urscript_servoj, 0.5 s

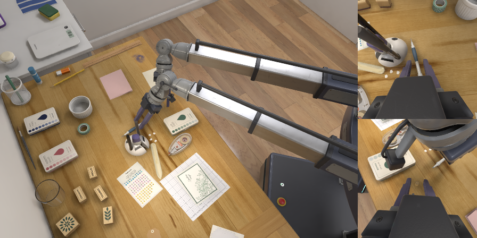R joints 4 220 238 37 -98 -100, 884 -79 32, -10 61 -79, 99 16 0, 34. L joints -16 217 221 -31 -73 64, 957 32 25, 42 39 -82, 68 -73 0, 32. Torso joints 482. Camera 677 580 1047, 10 -51 -86, -97 -23 2
servoj([0.0626, 0.220, 0.238, 0.6517, -1.7041, -1.7478]) # right
rq_move(148) # right
servoj([-0.2778, 0.217, 0.221, -0.5380, -1.2684, 1.1159]) # left
rq_move(153) # left
set_torso([0.482])

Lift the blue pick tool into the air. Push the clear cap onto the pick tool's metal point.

servoj([-0.2781, 0.217, 0.221, -0.5393, -1.2682, 1.1161]) # left
set_torso([0.472])
